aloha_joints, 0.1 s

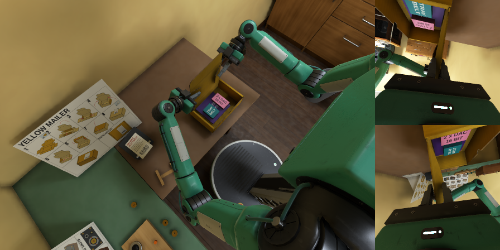R joints 12 14 -6 96 75 -93 109, 530 -126 974, -1 86 -51, -100 0 2, 24. L joints 17 16 -25 96 76 -76 117, 527 19 975, -1 -87 -50, 100 0 -2, 9. Torso joints 811. Base. Camera 267 288 1694, 24 -18 -95, -72 -70 -6
[0.291, 0.285, -0.434, 1.683, 1.319, -1.325, 2.043, 0.08, 0.213, 0.251, -0.106, 1.676, 1.304, -1.616, 1.896, 0.22, 0.811, 0.000, 0.000, 0.000]

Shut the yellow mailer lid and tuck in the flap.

[0.288, 0.285, -0.434, 1.686, 1.316, -1.321, 2.046, 0.00, 0.209, 0.249, -0.105, 1.680, 1.300, -1.611, 1.901, 0.48, 0.811, 0.000, 0.000, 0.000]
